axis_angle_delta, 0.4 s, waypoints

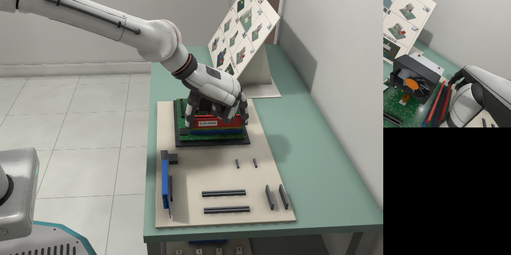R 693 -20 66, 6 8 -99, 98 -18 4, 88, tips 20 -9 176, 21 137 177, 9 64 89, -14 61 79, -31 60 72. Base. Camera 427 -814 644, 19 79 -58, 97 -24 0

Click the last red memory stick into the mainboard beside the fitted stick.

position: -0.1 0.0 -0.2; rotation: 0.13 0.99 -0.01 0.4; gripper: 7.3; thumb: 0.1 5.0 0.1; index: 0.3 -4.8 -0.1; middle: 0.0 0.0 0.0; ring: 0.0 0.0 0.0; little: 0.1 0.0 0.0
